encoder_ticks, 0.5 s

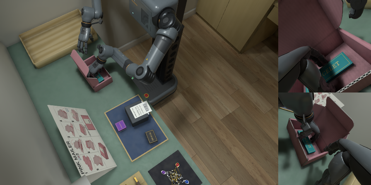R joints 16 86 -47 141 35 -39 43, 445 -173 906, 5 4 -100, 81 58 7, 96, tips 17 -13 122, 29 105 124, 6 107 125, -18 107 121. L joints 59 37 -94 109 18 -75 105, 500 -14 805, 1 -1 -100, -100 -3 -1, 64, tips 16 -6 124, 27 -87 125, 6 -87 125, -13 -41 64. Torso joints 665. Base. Camera 685 800 2063, -25 -37 -90, -82 57 -1
2234,3025,1510,3648,2447,1606,2533,96,17,-13,122,29,105,124,6,107,125,-18,107,121,2718,2467,981,3286,2257,1193,3248,64,16,-6,124,27,-87,125,6,-87,125,-13,-41,64,665,0,0,2048

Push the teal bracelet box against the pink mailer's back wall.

2234,3025,1510,3649,2446,1606,2533,96,17,-12,122,29,106,124,6,106,125,-18,107,121,2734,2488,1006,3331,2283,1167,3228,64,17,-6,124,27,-87,125,6,-86,125,-13,-41,66,665,0,0,2048
